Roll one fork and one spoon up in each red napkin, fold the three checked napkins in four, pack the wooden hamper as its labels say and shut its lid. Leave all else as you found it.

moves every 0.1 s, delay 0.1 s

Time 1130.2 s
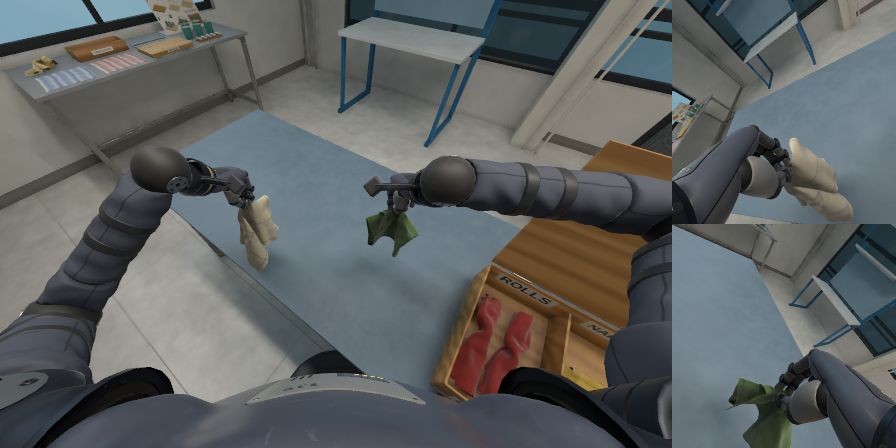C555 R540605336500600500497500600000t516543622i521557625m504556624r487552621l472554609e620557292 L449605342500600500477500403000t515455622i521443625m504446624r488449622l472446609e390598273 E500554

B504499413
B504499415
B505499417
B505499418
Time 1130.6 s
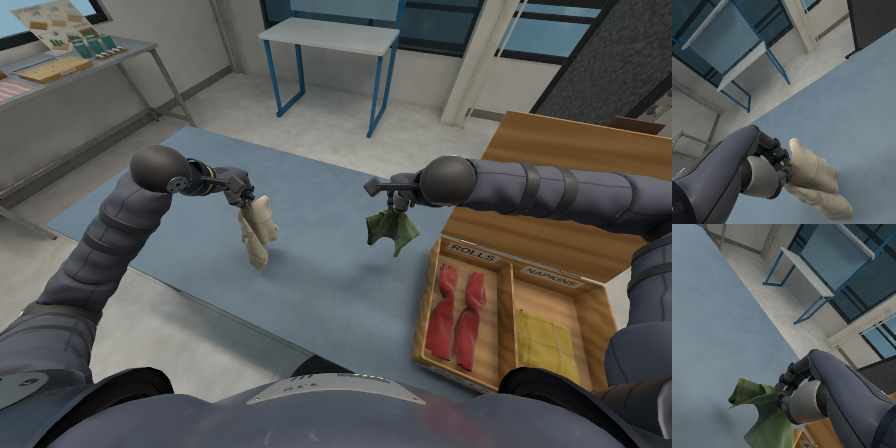C555 R540605336500600500497500600000t516543622i521557625m504556624r487552621l472554609e620557292 L449605342500600500477500403000t515455622i521443625m504446624r488449622l472446609e390598273 E500554

B504499420
B504499423
B504500427
B504500430
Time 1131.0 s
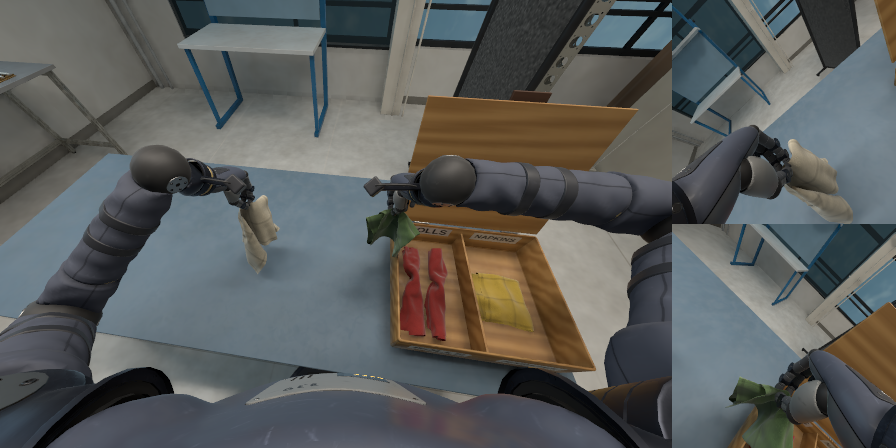C555 R540605336500600500497500600000t516543622i521557625m504556624r487552621l472554609e620557292 L449605342500600500477500403000t515455622i521442625m504446624r488449622l472446609e390598273 E500554

B503500433
B503500436
B503500441
L499500499 B503500445
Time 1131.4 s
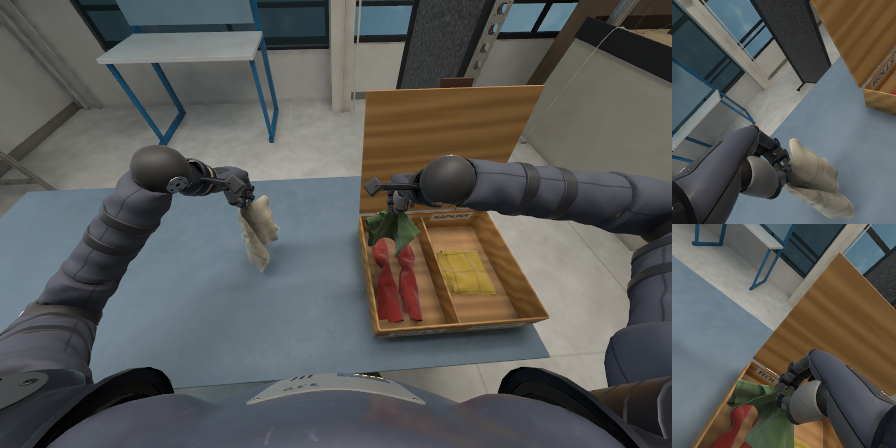C555 R540605336500600500497500600000t516543622i521557625m504556624r487552621l472554609e622557290 L449605342500600500477500403000t516455622i521442625m504446624r488449622l472446609e391598276 E500554

R499500500 B503500450
B503500455
B502500460
B501500465
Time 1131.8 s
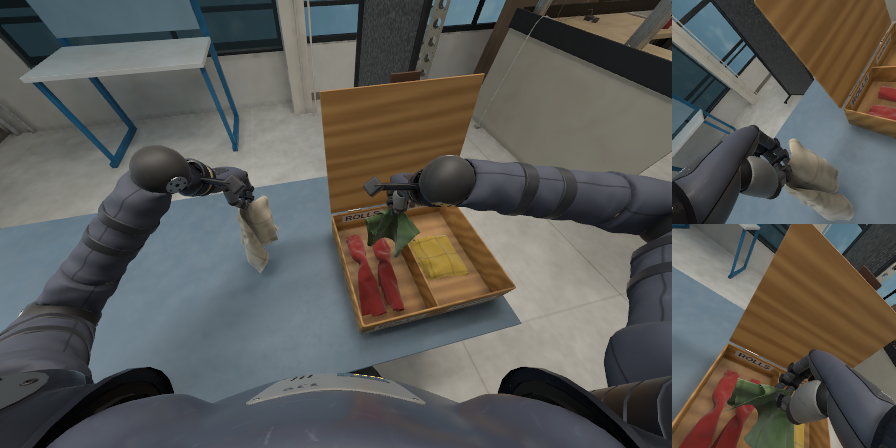C555 R540605336500600500497500600000t515543622i521556625m504556624r487552621l472554609e621557291 L448605342500600500477500403000t516455622i521442625m504446624r488449622l472446609e391598275 E500554

B501500471
B502500477
B501500482
R498500501 L498500500 B501500488
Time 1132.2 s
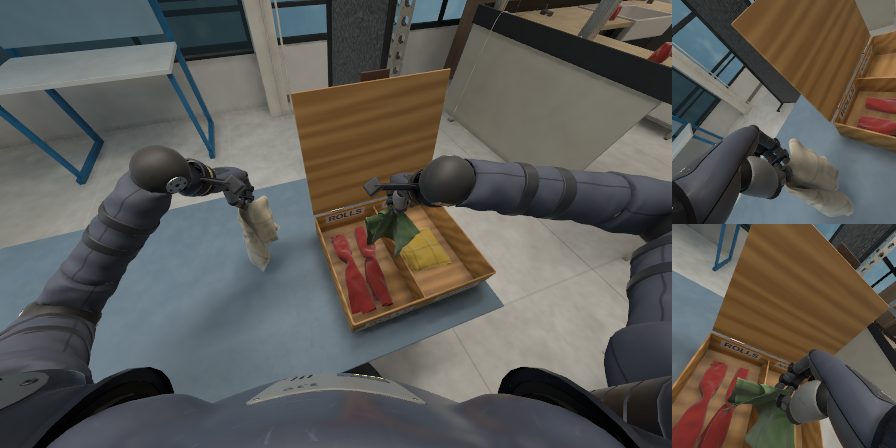C555 R540605336500600500497500600000t515543622i521556625m504556624r487552621l472554609e620558293 L448605342500600500477500403000t516455622i521442625m504446624r488449622l472446609e390598273 E500554

B500500493
hold
hold
hold
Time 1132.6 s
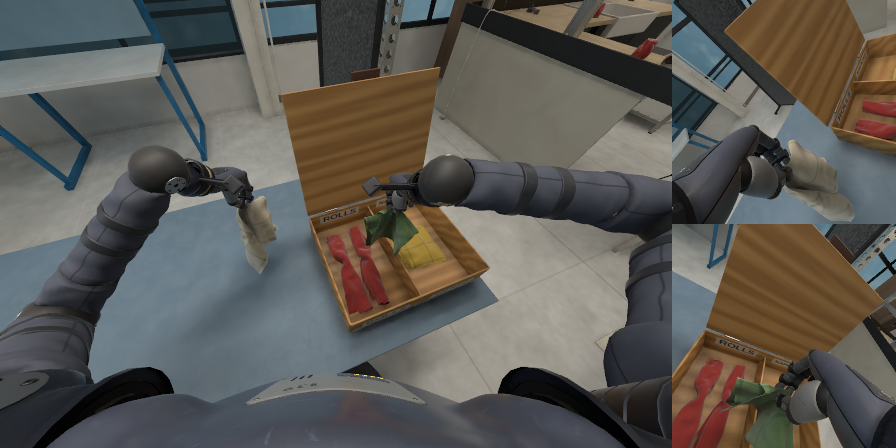C555 R539605336500600500497500600000t515543622i521556625m504556624r487552621l472554609e620558293 L448605341500600500477500403000t516455622i521442625m504446624r488449622l472446609e390598272 E500554

hold
hold
hold
hold
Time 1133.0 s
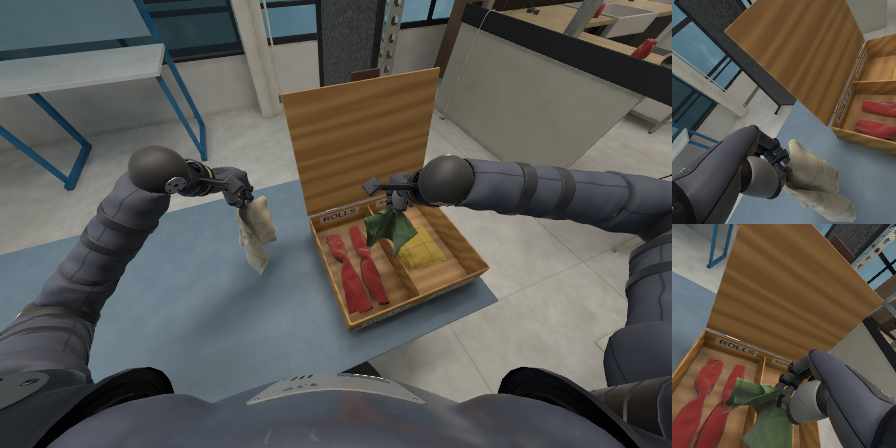C555 R539605336500600500497500600000t515543622i521556625m504556624r487552621l472554609e620558293 L448605341500600500477500403000t516455622i521442625m504446624r488449622l472446609e390598272 E500554

hold
hold
hold
hold
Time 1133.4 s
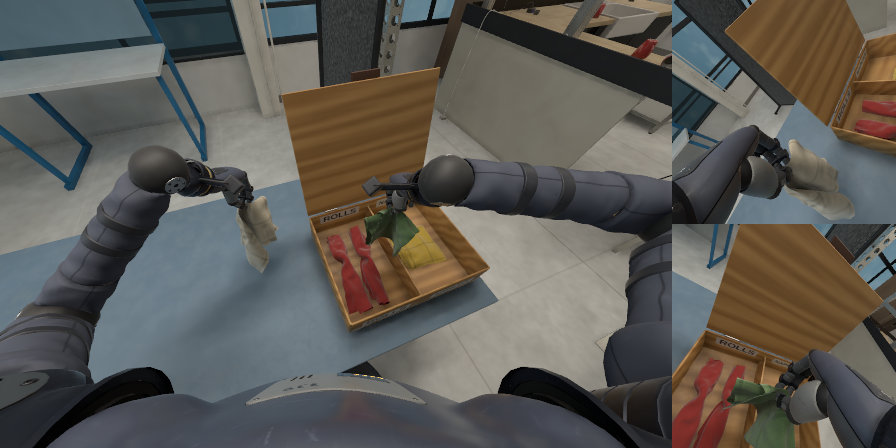C555 R539605336500600500497500600000t515543622i521556625m504556624r487552621l472554609e620558293 L448605341500600500477500403000t516455622i521442625m504446624r488449622l472446609e390598272 E500554

hold
hold
hold
hold
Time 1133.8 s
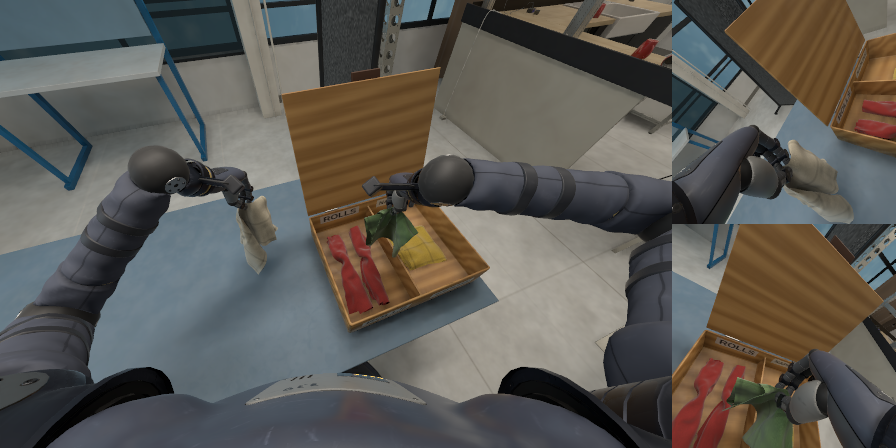C555 R539605336500600500497500600000t515543622i521556625m504556624r487552621l472554609e620558293 L448605341500600500477500403000t516455622i521442625m504446624r488449622l472446609e390598272 E500554

hold
hold
hold
hold
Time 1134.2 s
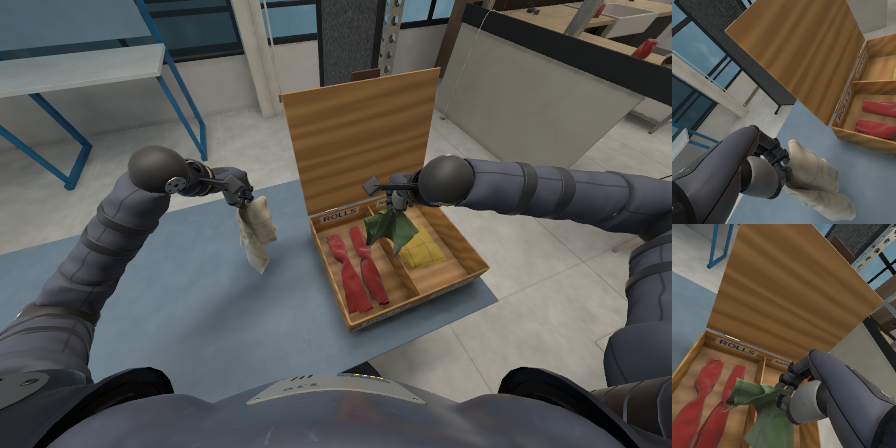C555 R539605336500600500497500600000t515543622i521556625m504556624r487552621l472554609e620558293 L448605341500600500477500403000t516455622i521442625m504446624r488449622l472446609e390598272 E500554

hold
hold
hold
hold
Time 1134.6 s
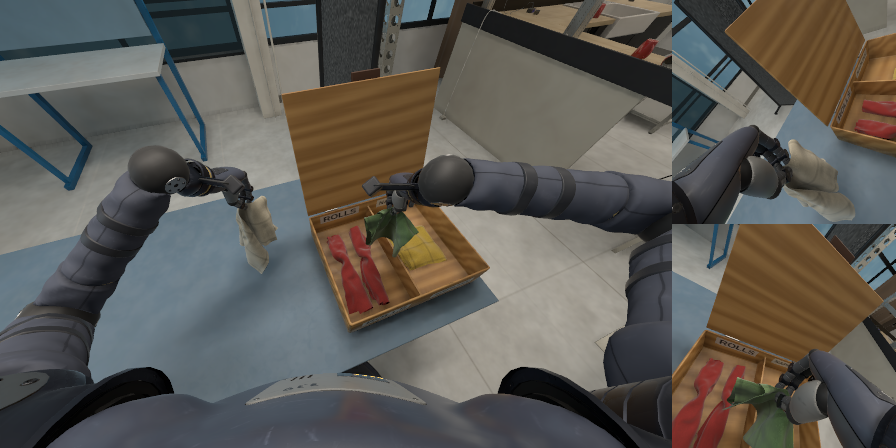C555 R539605336500600500497500600000t515543622i521556625m504556624r487552621l472554609e620558293 L448605341500600500477500403000t516455622i521442625m504446624r488449622l472446609e390598272 E500554

hold
hold
hold
hold
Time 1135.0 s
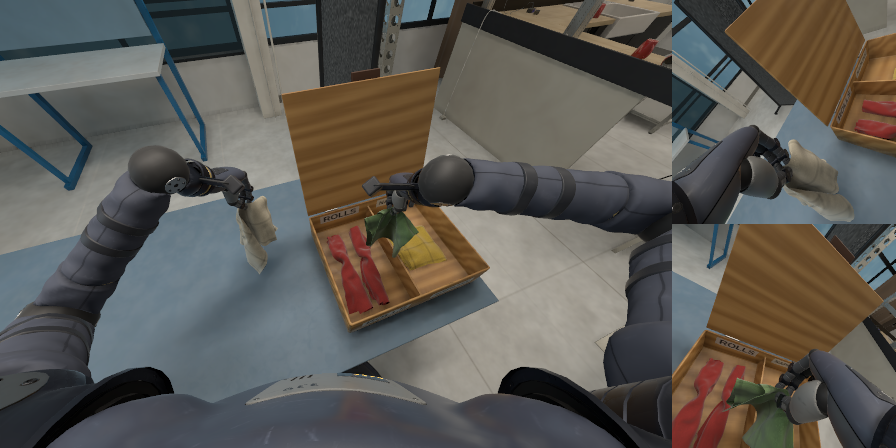C555 R540605336500600500497500600000t515543622i521556625m504556624r487552621l472554609e620558293 L448605341500600500477500403000t516455622i521442625m504446624r488449622l472446609e390598272 E500554

hold
hold
hold
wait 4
R508500497500498500500
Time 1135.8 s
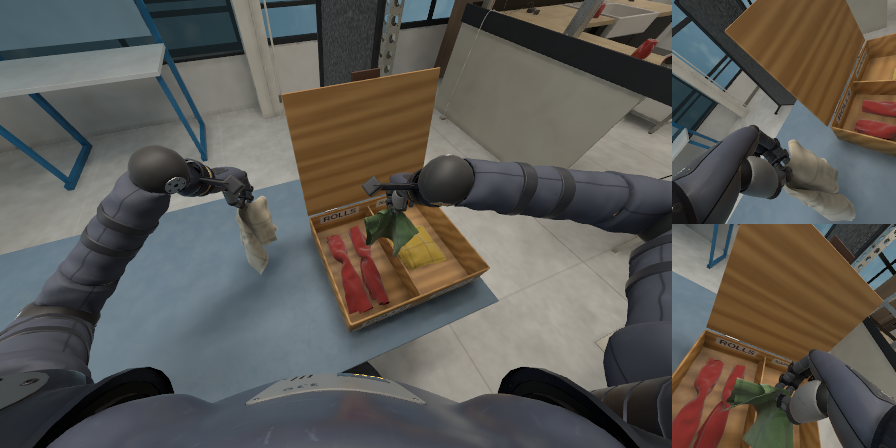C555 R540605336500600500497500600000t515543622i521556625m504556624r487552621l472554609e620558293 L448605341500600500477500403000t516455622i521442625m504446624r488449622l472446609e390598272 E500554

R517500494500496500500
R523500492500495500500
R526500492500494500500
R528501492500493500500
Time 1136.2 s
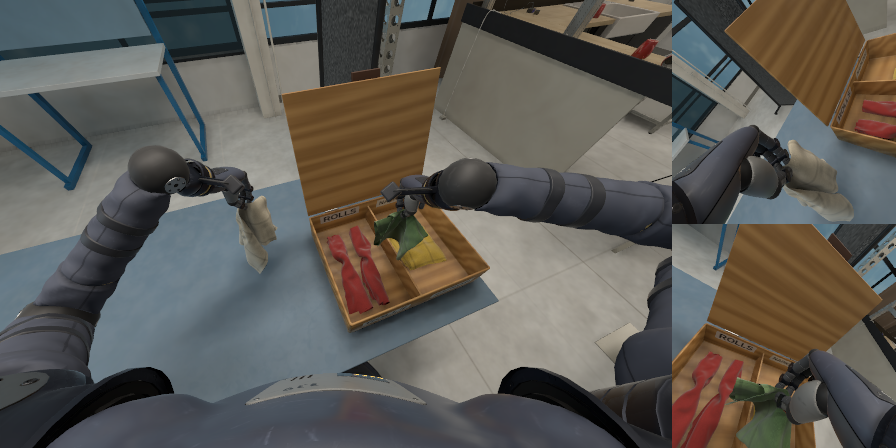C555 R547605334500600500491500600000t515543622i521556625m504556624r487552621l472554609e625557286 L448605341500600500477500403000t516455622i521442625m504446624r488449622l472446609e390598272 E500554

R529502492500492500500
R530502492500492500500
R531502493500492500500
R532503494500492500500
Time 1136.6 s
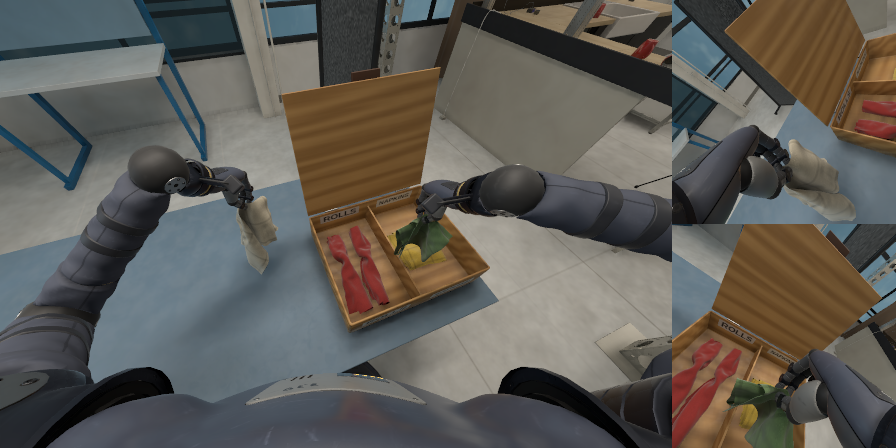C555 R559606331500600500480500598000t515543622i521556625m504556624r487552621l472554609e635555270 L448605341500600500477500403000t516455622i521442625m504446624r488449622l472446609e390598272 E500554

R532504495499491500500
R532506496499491500500
R533508498500492500500
R534513500500493500500
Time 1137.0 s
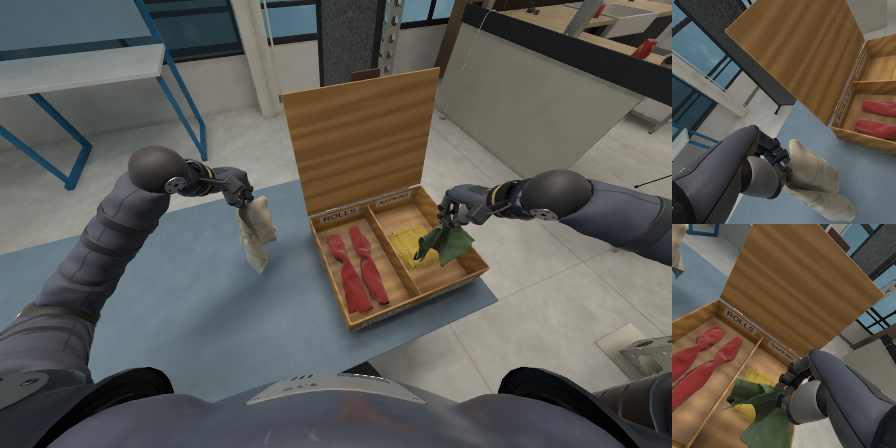C555 R571608329500600500469500595000t516543622i521556625m504556624r487552621l472554609e641553254 L448605341500600500477500403000t516455622i521442625m504446624r488449622l472446609e390598272 E500554

R533519501500493500500
R528524500500493500500
R522526500500494500500
R514525500500496500500
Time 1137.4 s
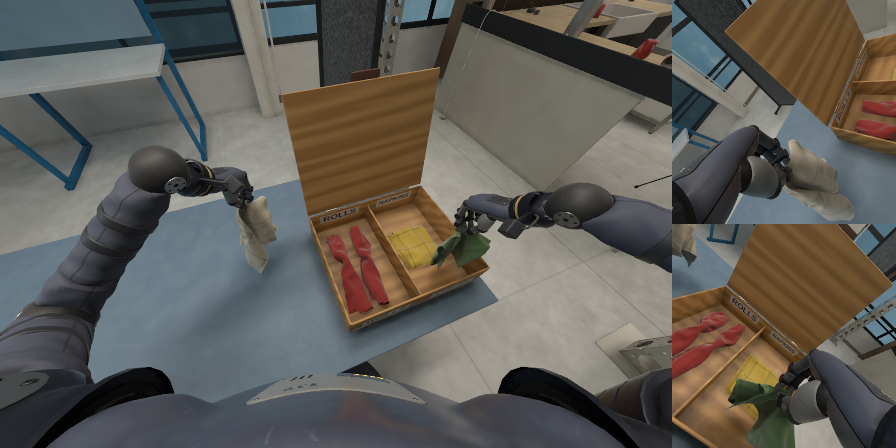C555 R586617329500600500458500591000t516543622i521557625m504556624r487552621l472554609e642552244 L448605341500600500477500403000t516455622i521442625m504446624r488449622l472446609e390598272 E500554

R506525500500498500500
R502525500
R502525500
R501523500
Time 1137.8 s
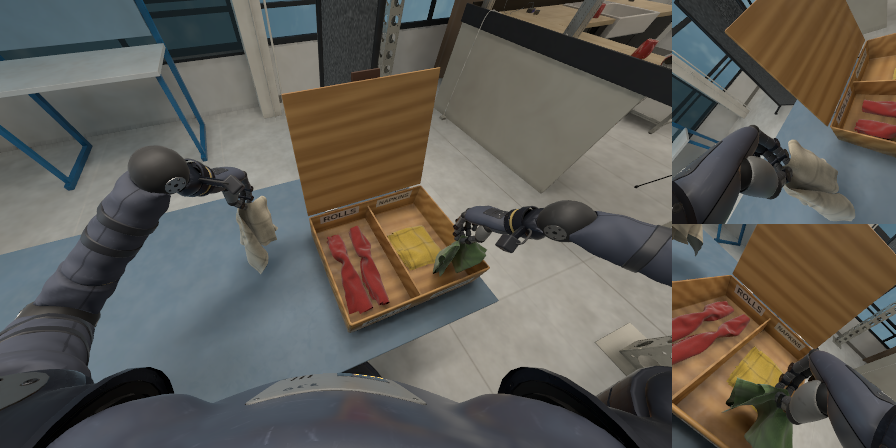C555 R589627329500600500455500589000t516543622i521557625m504556624r487552621l472554609e642553244 L448605341500600500477500403000t516455622i521442625m504446624r488449622l472446609e390598272 E500554

R500520500
R499513500499500499500
R500507501498500498500
R499504502497500498500
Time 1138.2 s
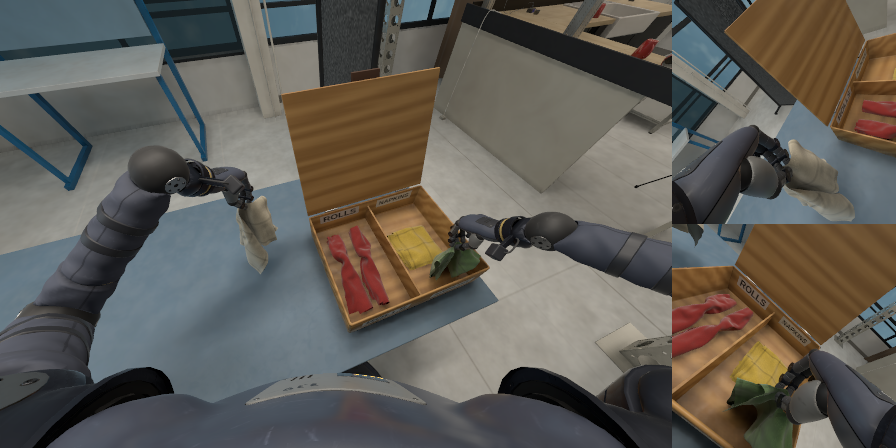C555 R589635329501600498455502589000t516543622i521557625m504556624r487552621l472554609e642555247 L448605341500600500477500403000t516455622i521442625m504446624r488449622l472446609e390598272 E500554

R498504503497500498500
R498505504496500498500
R497507505496500498500e497502515
R497508505495500498500
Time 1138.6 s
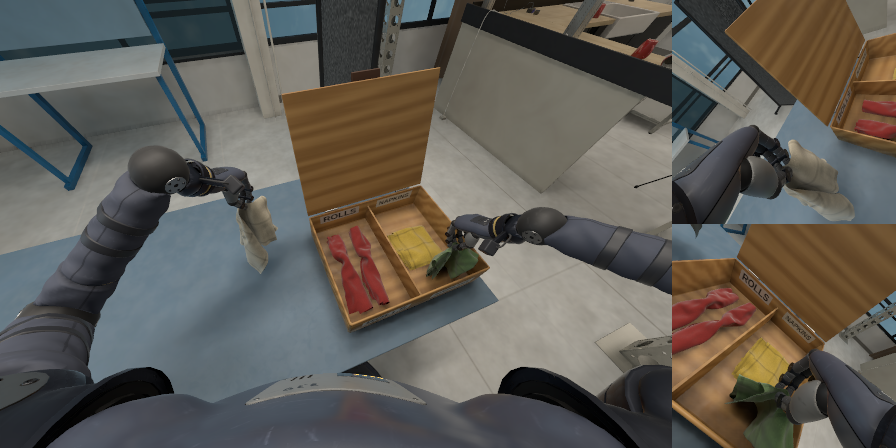C555 R589638330504600493455508589000t516543622i521557625m504556624r487552621l472554609e641557251 L448605341500600500477500403000t516455622i521442625m504446624r488449622l472446609e390598272 E500554

R496508506495500497500
R496509507495500497500
R495510508495500497500
R493511510494500497500
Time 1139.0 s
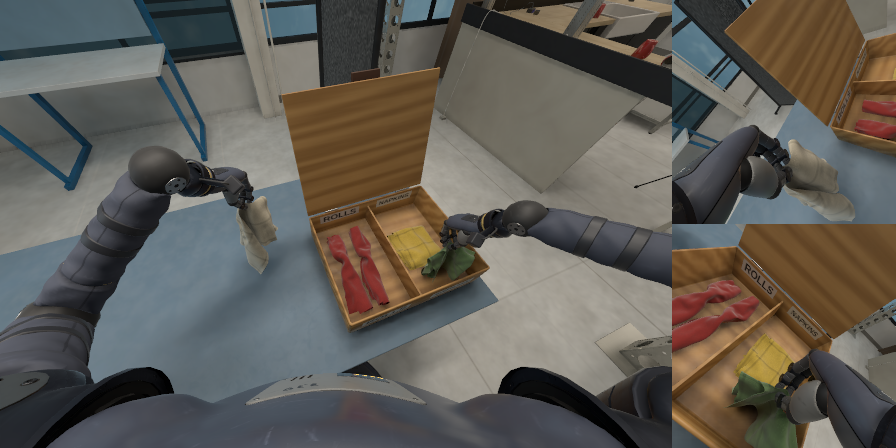C555 R587642332507599486456516588000t516543622i521557625m504556624r487552621l472554609e639558258 L448605341500600500477500403000t516455622i521442625m504446624r488449622l472446609e390598272 E500554

R492511512494500497500
R491511514494499497500
R491512514494500496500
R490513514494500496500
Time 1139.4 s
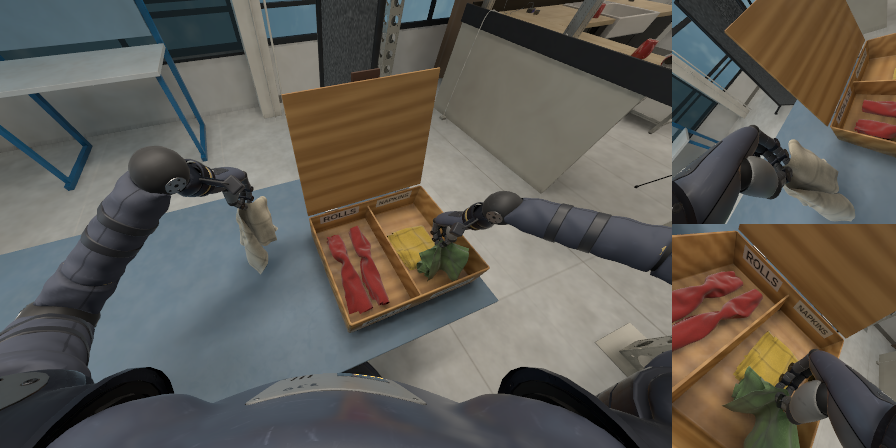C555 R584646337512597477456526586000t516543622i521556625m504556624r487552621l472554609e635562268 L448605341500600500477500403000t516455622i521442625m504446624r488449622l472446609e390598272 E500554

R490513514494500497500
R490513514495500497500
R491513514495500497500
R491513513496500498500
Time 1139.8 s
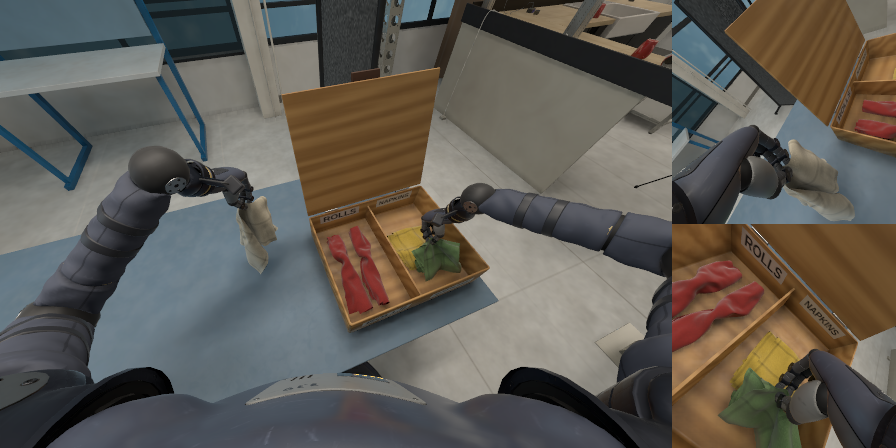C555 R581651343516594469458535584000t516543622i521556625m504556624r487552621l472554609e629566279 L448605341500600500477500403000t516455622i521442625m504446624r488449622l472446609e390598272 E500554

R491513513496500498500e483505521
R491513512496500498500
R491512513497500497500
R491512513496500497500
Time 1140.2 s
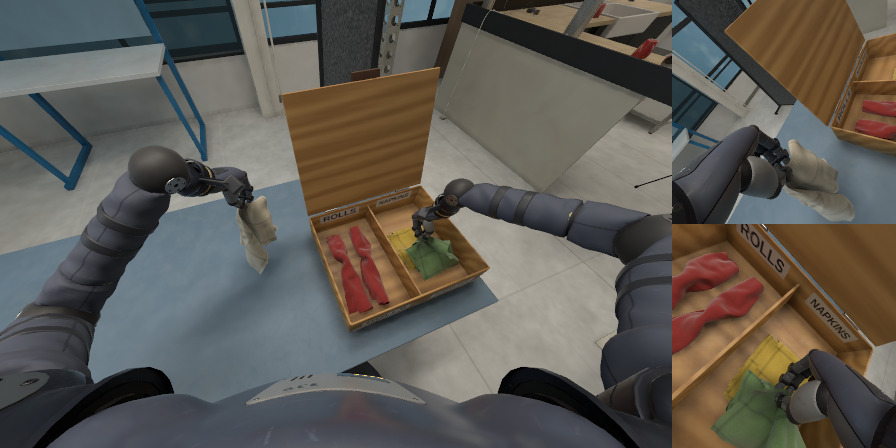C555 R576658349519591462459542581000t515543622i521556625m504556624r487552621l472554609e621569288 L448605341500600500477500403000t516455622i521442625m504446624r488449622l472446609e390598272 E500554

R491511513496500498500
R492510513
R493509513499500499500
R493508512499500499500
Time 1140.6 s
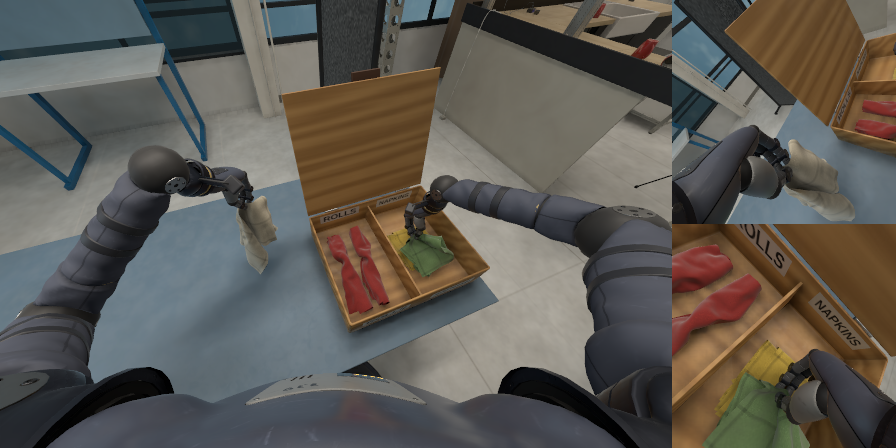C555 R573662354521588458460547579000t515543622i521556625m504556624r487552621l472554609e613572295 L448605341500600500477500403000t516455622i521442625m504446624r488449622l472446609e390598272 E500554

R493508512
R493508512
R494507512499500499500
R494506510
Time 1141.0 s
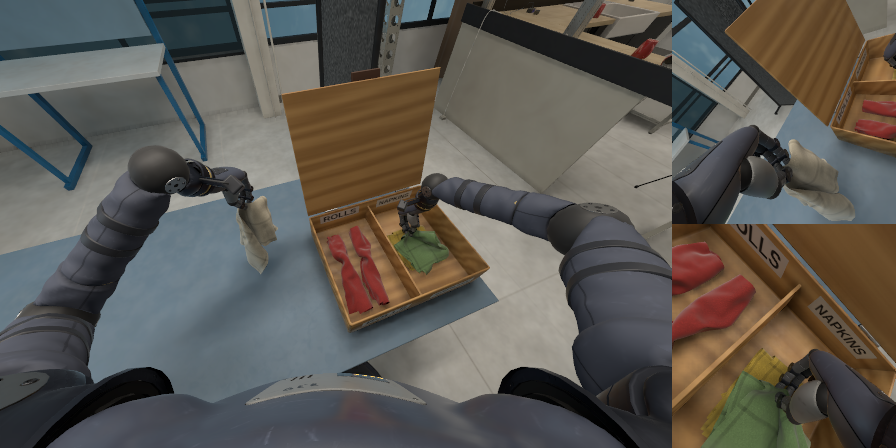C555 R570666359522587457461549578000t515543622i521556625m504556624r487552621l472554609e606575300 L448605341500600500477500403000t516455622i521442625m504446624r488449622l472446609e390598272 E500554

R494505509
R496504508
R497504508
hold
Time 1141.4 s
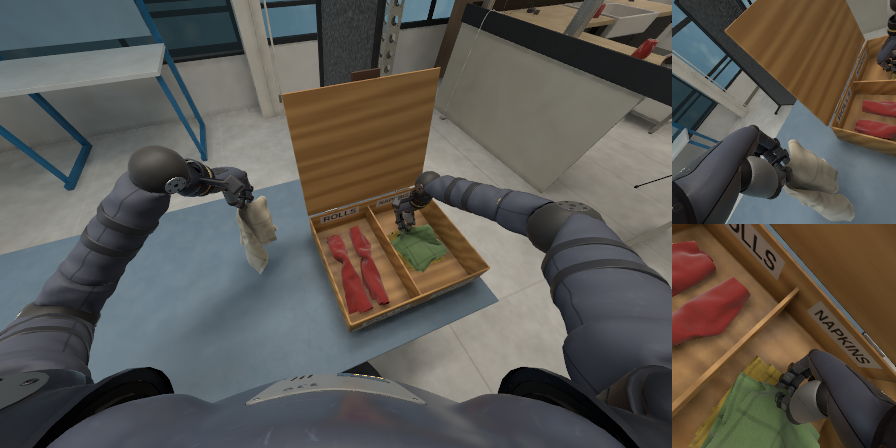C555 R568668363523587456461550578000t515543622i521556625m504556624r487552621l472554609e600578303 L448605341500600500477500403000t516455622i521442625m504446624r488449622l472446609e390598272 E500554

hold
R500499500500500500500
hold
hold
R499500501500498500500
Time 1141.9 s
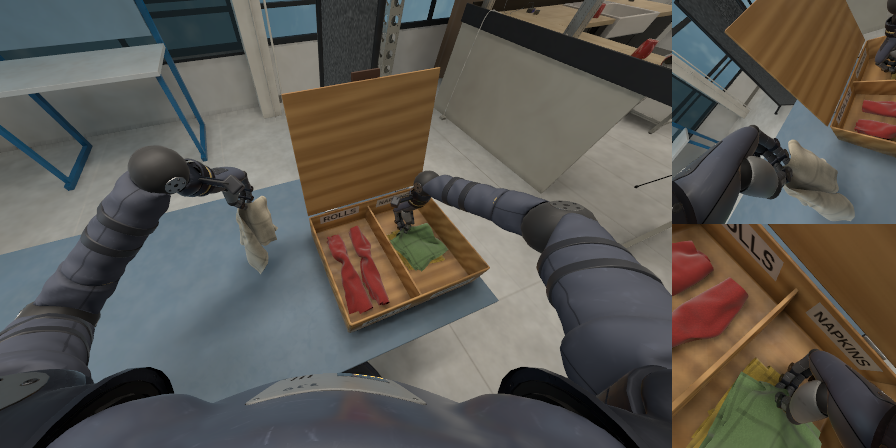C555 R568668364523587456461550577000t515543622i521556625m504556624r487552621l472554609e599578304 L448605341500600500477500403000t516455622i521442625m504446624r488449622l472446609e390598272 E500554

R498501502500494500500
R497501502501491501500
R497501503502490501500
R498500503502490501500
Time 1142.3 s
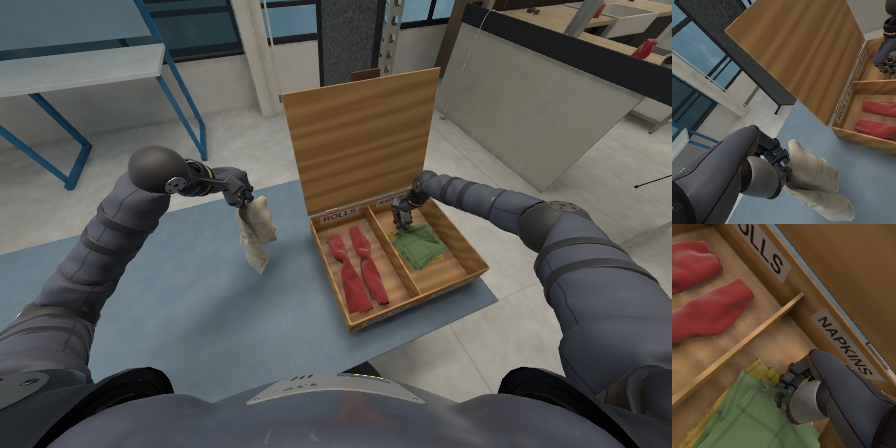C555 R567669365526587459453549574000t515543622i521556625m504556624r487552621l472554609e598579304 L448605341500600500477500403000t516455622i521442625m504446624r488449622l472446609e390598272 E500554

R497500503501491501500
R498501503501493501500t501507497i499493497m501498499r500501500l500501500
R498501503t500501500i500497499m501500500r500504501l500504500
R497499503502500502500t500487502i500508500m500509501r501509500l500510500
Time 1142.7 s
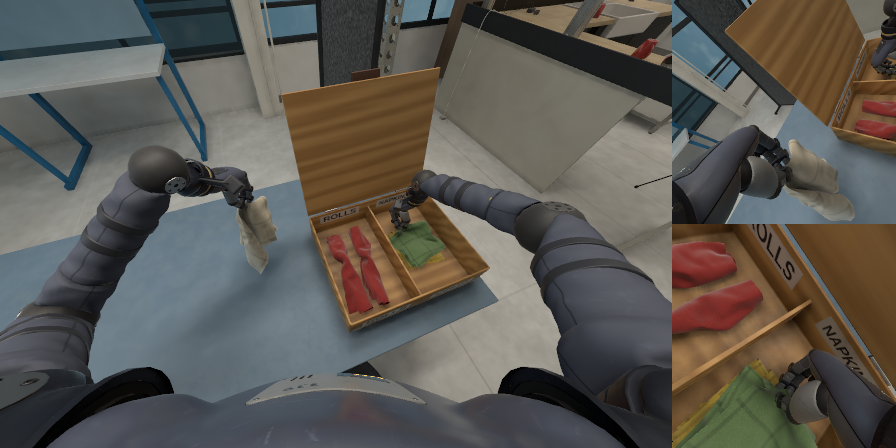C555 R566669367530588464444547569000t515543622i521557625m504556624r487552621l472554609e597580304 L448605341500600500477500403000t516455622i521442625m504446624r488449622l472446609e390598272 E500554

R495497504505500504500t500485502i500509500l500508500
R496494505507500505500t500485502i500510501m500509501r500511500l499511500e511495496
R496491506508500506500t500490501i500508501m500507500l501508500
R496487505509500507500t500493500i500507500m500507500r500510500l501510500
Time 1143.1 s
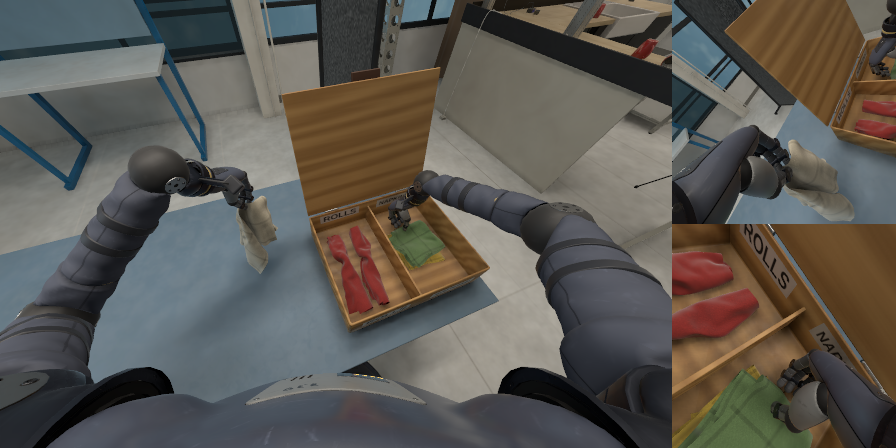C555 R564667369524592471442538572024t515528624i521566625m504566625r488564621l472566610e599579303 L448605341500600500477500403000t516455622i521442625m504446624r488449622l472446609e390598272 E500554

R497485503509500508500t500495500i500505500m500506500r500508500
R499480501510500509500t500494500i500505500m500505500r500507500l500507500
R503476497511500509500t500493500i500506500m500506500r500507500l500507500
R505475493509500508500i500505500m500505500
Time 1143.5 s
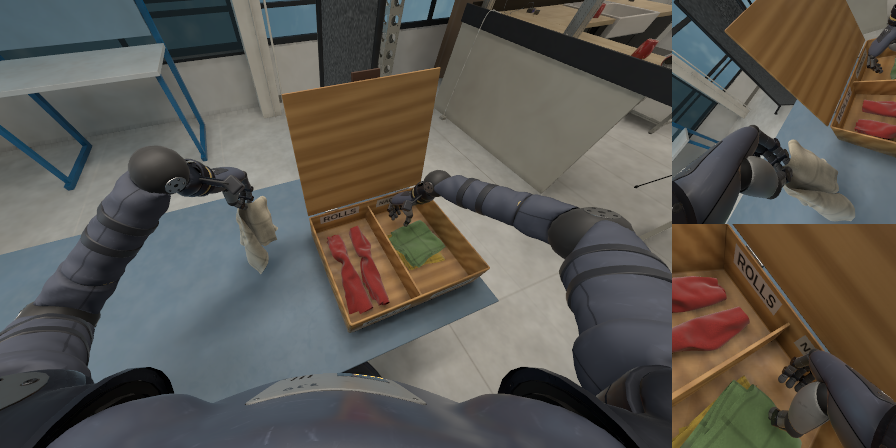C555 R563660371513598485438520576039t515520624i521574625m504574625r487574622l473576610e607577298 L448605341500600500477500403000t516455622i521442625m504446624r488449622l472446609e390598272 E500554

R504478490505500505500
R503478488503500503500
R502476486502500503500
R502474484503500503500e519485485
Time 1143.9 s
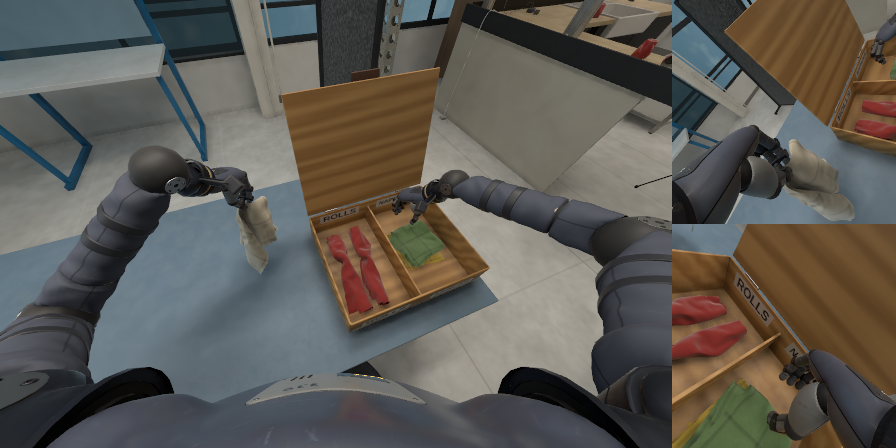C555 R564650367506600493437509577047t515516624i521577625m504578625r488578622l473580610e618573291 L448605341500600500477500403000t516455622i521442625m504446624r488449622l472446609e390598272 E500554

R502473483503500503500
R500472482503500503500
R498473482503500503500
R495474483503500502500
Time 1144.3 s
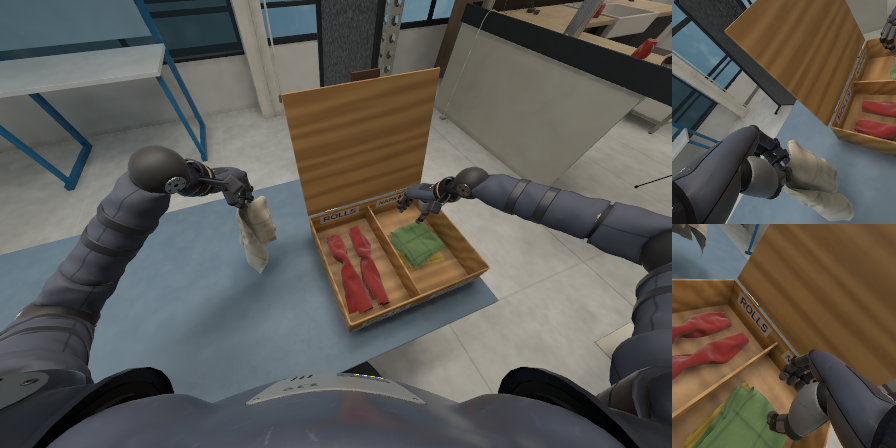C555 R564638359502600498437502578047t515516624i521577625m504578625r488578622l473580610e626567283 L448605341500600500477500403000t516455622i521442625m504446624r488449622l472446609e390598272 E500554

R491476482501499501500
R486477482
R482479482500499500500
R479482482499498500500
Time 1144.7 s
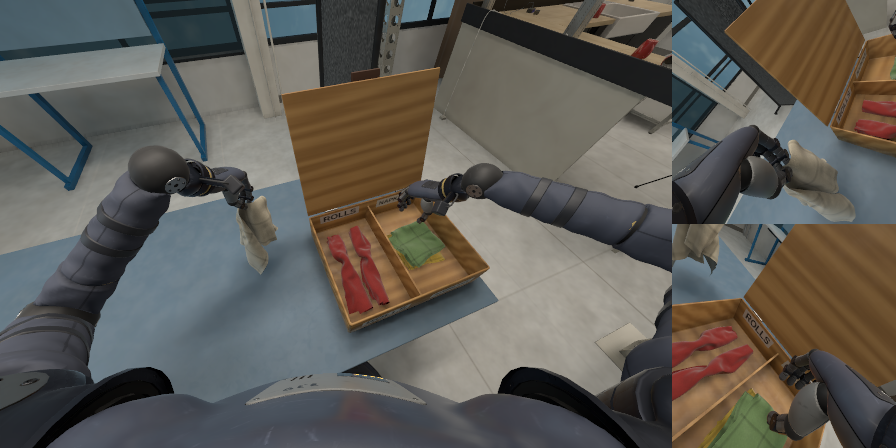C555 R561629353501600501437500577047t515516624i521577625m504578625r488578622l473580610e630563278 L448605341500600500477500403000t516455622i521442625m504446624r488449622l472446609e390598272 E500554

R478484482
R478486485
R480489487500499501500
R486493491
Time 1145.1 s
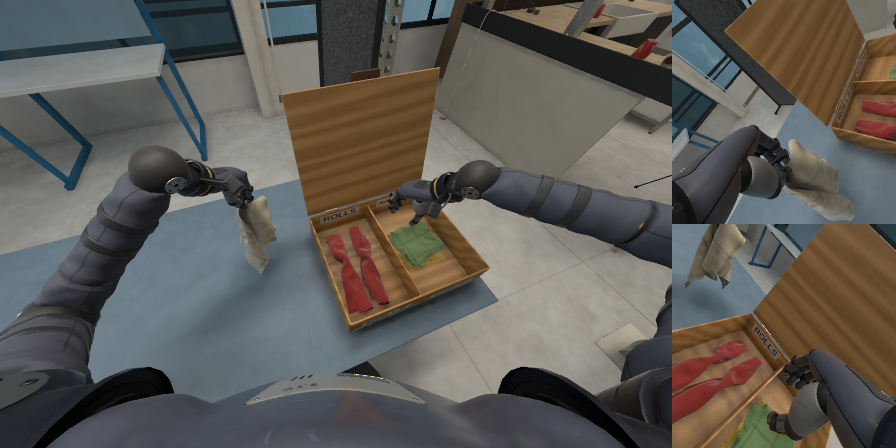C555 R550621345501600500435500576047t515516624i521577625m504578625r488578622l473580610e630562279 L448605341500600500477500403000t516455622i521442625m504446624r488449622l472446609e390598272 E500554

hold
hold
hold
hold
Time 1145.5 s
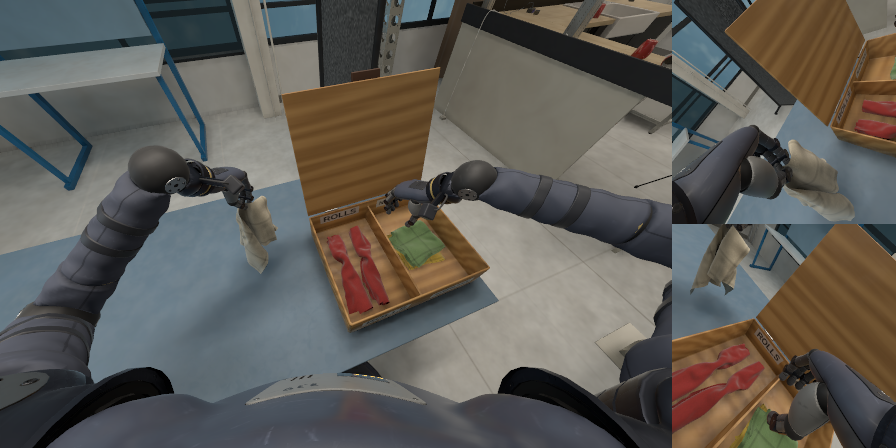C555 R548620343500600500435500576047t515516624i521577625m504578625r488578622l473580610e629562280 L448605341500600500477500403000t516455622i521442625m504446624r488449622l472446609e390598272 E500554

hold
R501501500
hold
hold
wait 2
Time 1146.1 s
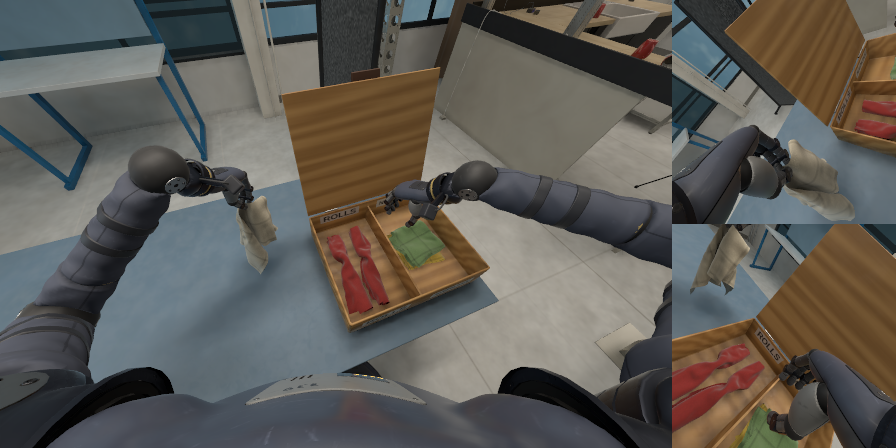C555 R548620343500600500435500576047t515516624i521577625m504578625r488578622l473580610e629562279 L448605341500600500477500403000t516455622i521442625m504446624r488449622l472446609e390598272 E500554

B500500505
B500500517
B500500533
R498499500 L498500500 B500500548
R497499500 L497500499 B500500559
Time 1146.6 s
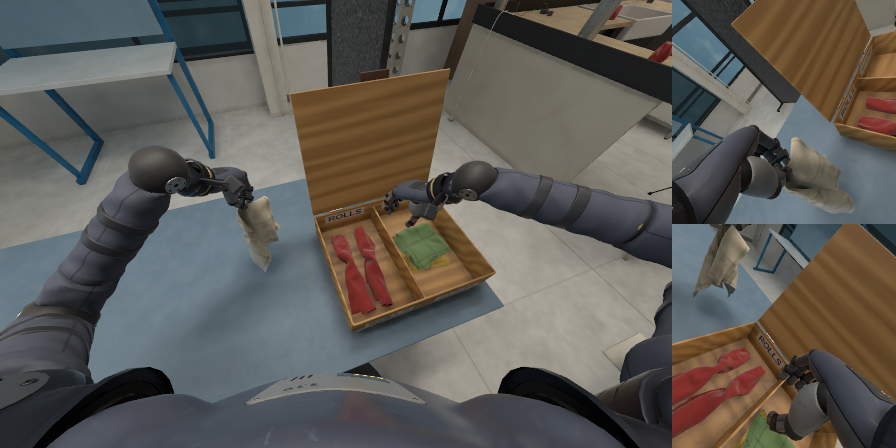C555 R548621343500600500435500576047t515516624i521577625m504578625r488578622l473580610e629562279 L448605341500600500477500403000t516455622i521442625m504446624r488449622l472446609e389598272 E500554

R497499500 B500500567
R498500500 L499500499 B500500572
B500500573
B500500569
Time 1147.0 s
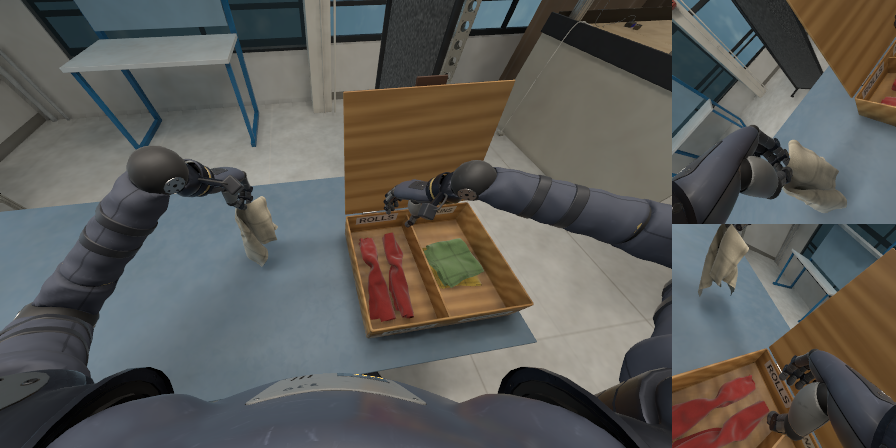C555 R548620343500600500435500576047t515516624i521577625m504578625r488578622l473580610e628562283 L448605341500600500477500403000t516455622i521442625m504446624r488449622l472446609e388598269 E500554

B500500562
Li499509497 B500500552
B500500540
R502500499 B500500525
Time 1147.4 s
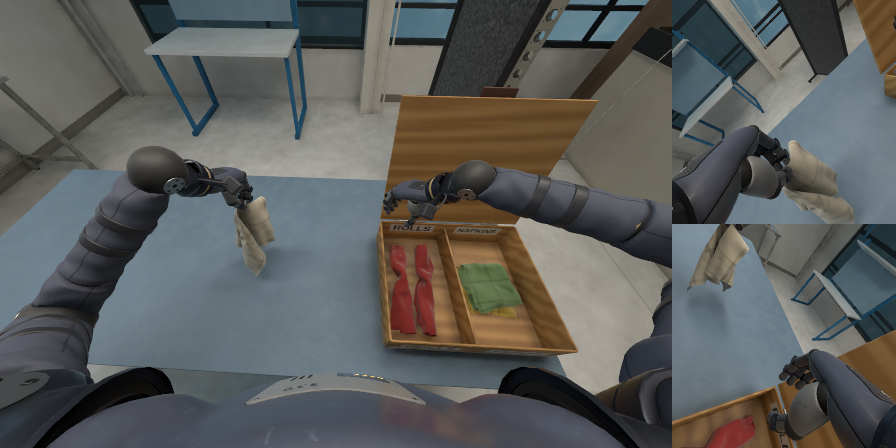C555 R548620344500600500435500576047t515516624i521577625m504578625r488578622l473580610e628562282 L448605341500600500477500403000t516455622i521442625m504446624r488449622l472446609e389598270 E500554

L502499500m501503499
R503500499 L503499501
hold
Lt501491496
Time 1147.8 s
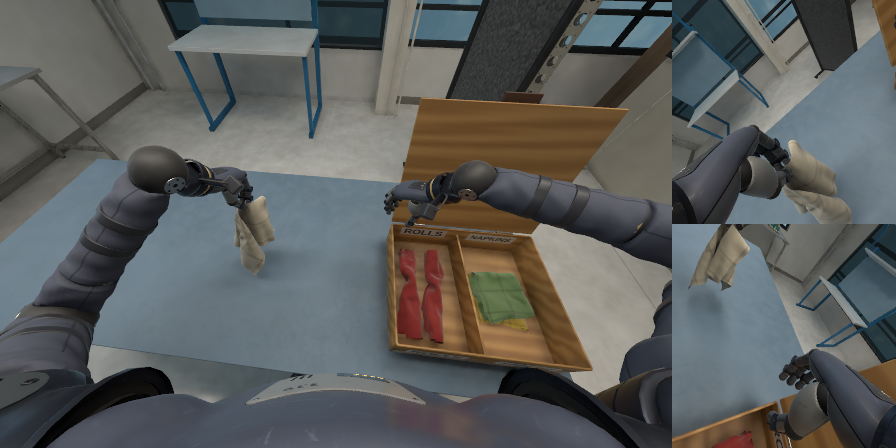C555 R548620343500600500435500576047t515516624i521577625m504578625r488578622l473580610e630562280 L448605341500600500477500403000t515455622i521443625m504446624r488449622l472446609e390598272 E500554

Ll500501500
hold
hold
hold
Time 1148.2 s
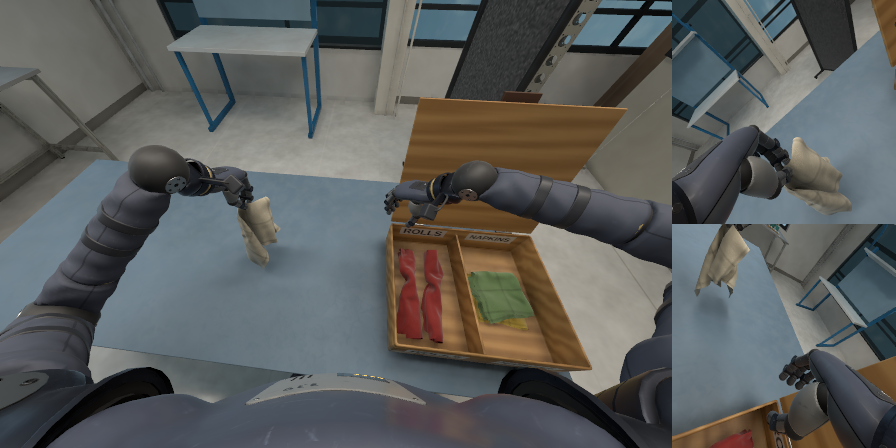C555 R548620343500600500435500576047t515516624i521577625m504578625r488578622l473580610e630562279 L448605341500600500477500403000t515455622i521443625m504446624r488449622l472447609e390598273 E500554

hold
hold
hold
hold
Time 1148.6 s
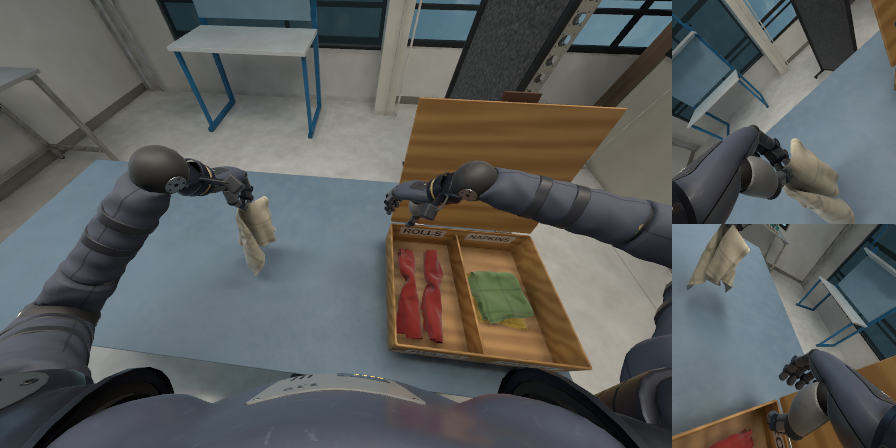C555 R548621343500600500435500576047t515516624i521577625m504578625r488578622l473580610e629562279 L448605341500600500477500403000t515455622i521443625m504446624r488449622l472447609e390598273 E500554

hold
hold
hold
hold
